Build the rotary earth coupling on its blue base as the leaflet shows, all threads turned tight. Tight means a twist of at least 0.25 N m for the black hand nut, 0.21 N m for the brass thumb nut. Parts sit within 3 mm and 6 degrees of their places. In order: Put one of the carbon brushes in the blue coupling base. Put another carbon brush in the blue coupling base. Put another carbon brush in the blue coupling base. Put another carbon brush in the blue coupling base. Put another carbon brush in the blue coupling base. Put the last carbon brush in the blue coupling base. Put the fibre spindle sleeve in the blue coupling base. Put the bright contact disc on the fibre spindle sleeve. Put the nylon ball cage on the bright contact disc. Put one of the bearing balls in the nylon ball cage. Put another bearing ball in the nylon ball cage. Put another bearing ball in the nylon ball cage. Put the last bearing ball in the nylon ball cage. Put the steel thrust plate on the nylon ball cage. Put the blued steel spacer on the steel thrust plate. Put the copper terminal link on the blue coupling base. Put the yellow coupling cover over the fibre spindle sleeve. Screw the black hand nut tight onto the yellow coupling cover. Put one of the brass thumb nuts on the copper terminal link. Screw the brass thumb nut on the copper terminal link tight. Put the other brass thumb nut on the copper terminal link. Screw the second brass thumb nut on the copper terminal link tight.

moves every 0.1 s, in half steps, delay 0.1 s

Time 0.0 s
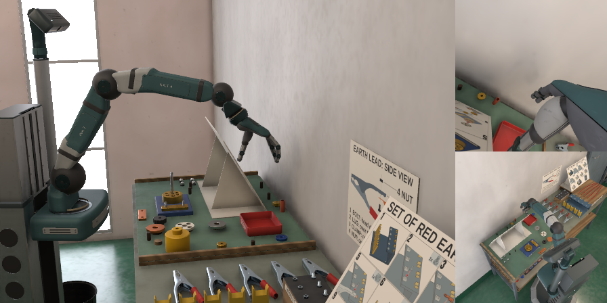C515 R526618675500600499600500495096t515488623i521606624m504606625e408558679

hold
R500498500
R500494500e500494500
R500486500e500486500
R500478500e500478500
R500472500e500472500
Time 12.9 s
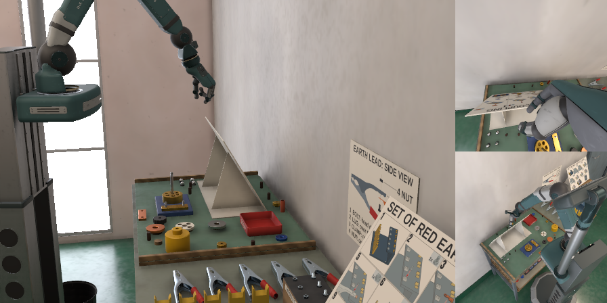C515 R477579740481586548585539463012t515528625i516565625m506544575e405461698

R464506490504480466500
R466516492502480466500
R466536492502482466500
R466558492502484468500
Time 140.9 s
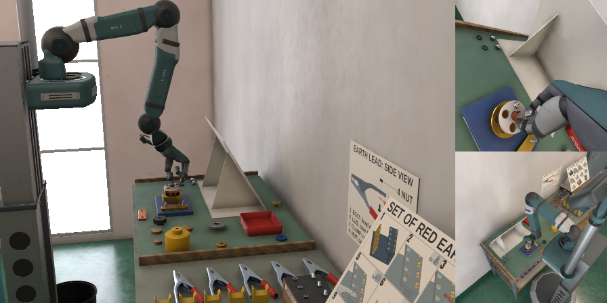C515 R456649709493598484589513544007t515530625i515561625m507545564e452506706

Rm500500502
Ri499500500m500501504
Ri500499500m499499507
Ri500499500
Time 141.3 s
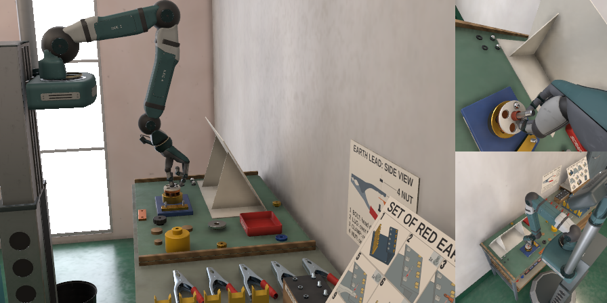C515 R456649709493598483589514544009t515530625i515565625m507545566e452506706

Rm500500503
R500494500m500500502
R500466500m500500502
R501434506500498500500t500496500i500503500
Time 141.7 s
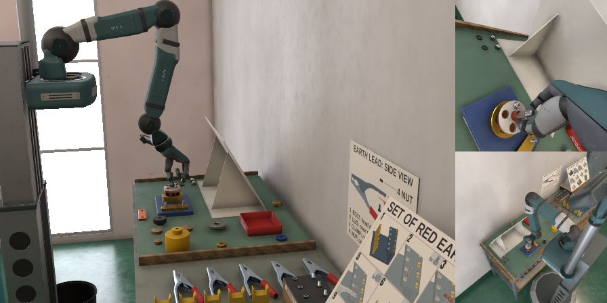C515 R456649709493598483589513544009t515530625i515564625m507544571e452506706

R503412523500494500500m500500502
R504410544500488498500
R507428572503482497500
R510452593503478497500
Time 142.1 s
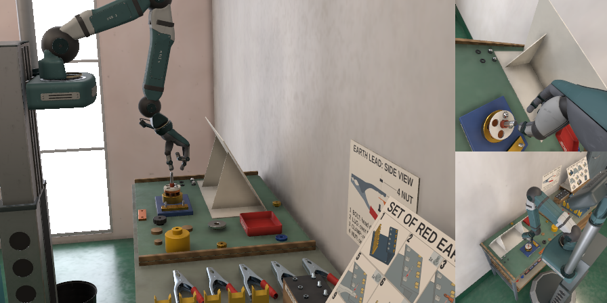C515 R457632714495599484587513548013t515527625i515567625m506544574e445489708

R511476608505476497500
R511492614505476495500
R511500616505478495500
R510500618505480497500
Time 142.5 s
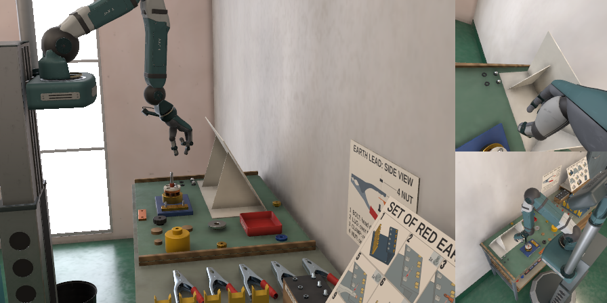C515 R460626734500599486578509562014t515526625i515567625m506544574e437483719

R509500617507482498500
R509502617507482496500
R508516611507484496500
R508534603507486498500
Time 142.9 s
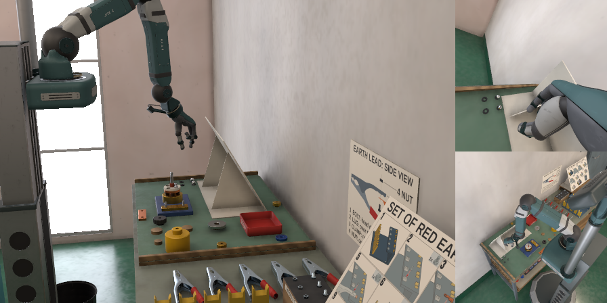C515 R463626758504599490569504572014t515526625i515567625m506544574e431486730

R506564584505490497500
R506588561505494497500
R503600538504496499500
R499600520
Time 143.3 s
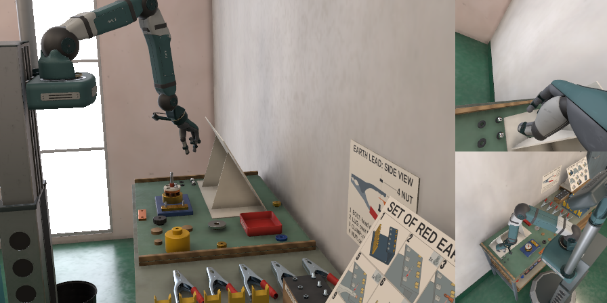C515 R465638776507600493563501578014t515526625i515567625m506544574e431500740

R498590510
R500572502
R500542500
hold
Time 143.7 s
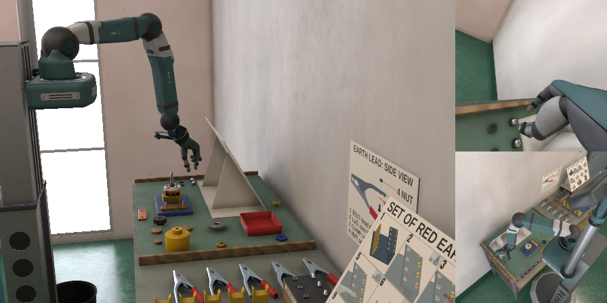C515 R465657779507600494562501578014t515526625i515567625m506544574e433518744

hold
hold
hold
R500518498
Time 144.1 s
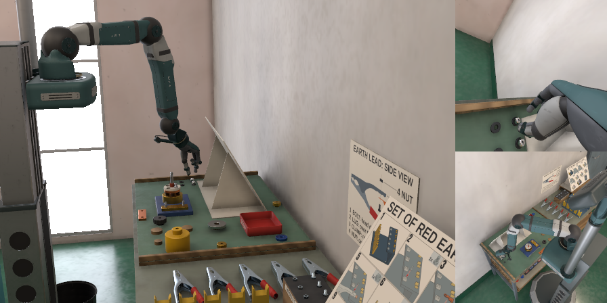C515 R465659779507600494563500578014t515526625i515567625m506544574e433520744

R500534498
R500538498
R500530498
R500518498
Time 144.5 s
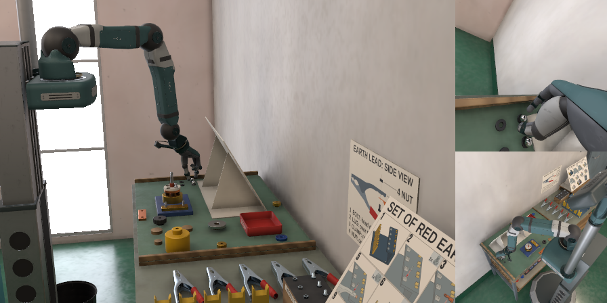C515 R465665779507600494563500578014t515526625i515567625m506544574e433525744

hold
hold
Rt500507500i500495500
hold
Rt500507500i500495500
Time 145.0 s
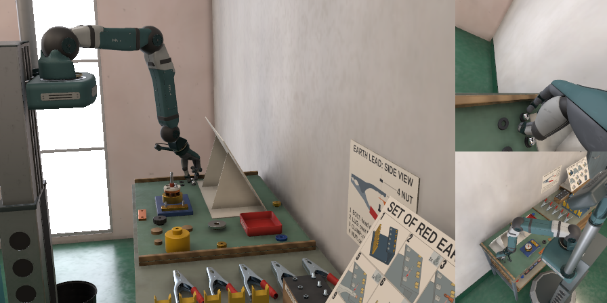C515 R465666779507600494563500578013t515527625i515566626m506544574e434527744

Rt500506500i500495500
Rt500506500i500495500
Rt500501499i500494500
Rt501504498i501497499
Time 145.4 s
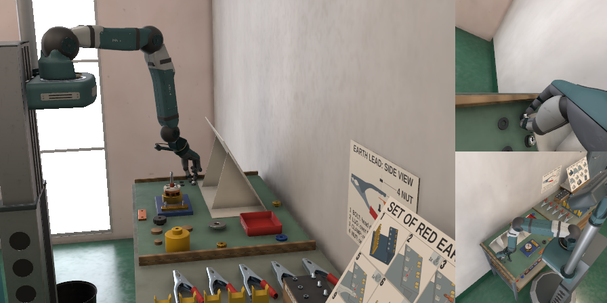C515 R465666779507600494563500578003t515534625i515560626m506544574e434527744

Rt501509497i501493497m500500498
Rm500500497
Rm500500497
Ri501493498m500500497
